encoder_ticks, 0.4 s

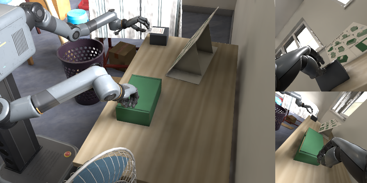R joints 61 35 -44 79 90 -66 -34, 656 -7 158, 3 14 -99, 22 97 14, 0, tips 17 40 124, 24 52 124, 6 50 124, -13 51 121. L joints 9 41 68 50 103 -61 -92, 465 773 83, 85 15 -50, -49 -9 -87, 12, tips 17 -33 124, 25 -62 125, 6 -61 124, -14 -60 121. Torso joints 647. Base. Camera 1008 -765 926, -28 71 -64, 93 36 -2
2743,2448,1552,2950,3069,1302,1659,0,17,40,124,24,52,124,6,50,124,-13,51,121,2156,2509,2822,2617,3219,1357,997,12,17,-33,124,25,-62,125,6,-61,124,-14,-60,121,647,0,0,2048

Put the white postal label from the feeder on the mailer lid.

2743,2448,1552,2950,3069,1302,1659,0,17,43,122,24,49,124,6,49,124,-13,52,121,2156,2509,2822,2617,3219,1357,997,0,17,-41,124,25,-54,125,6,-53,124,-12,-51,121,647,0,0,2048
